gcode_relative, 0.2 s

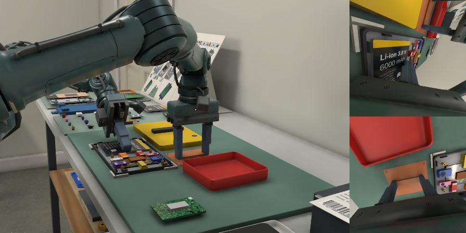R 533 15 26, 1 0 -100, -100 0 -1, 59. L 398 93 35, 2 -84 -54, -2 -54 84, 0. Base. Camera 118 -780 341, 41 88 -25, 91 -42 2

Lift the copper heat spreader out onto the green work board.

T1 G91 G1 X-0.7 Y0.5 Z0.1 A0.0 B0.0 C0.0 S69.6
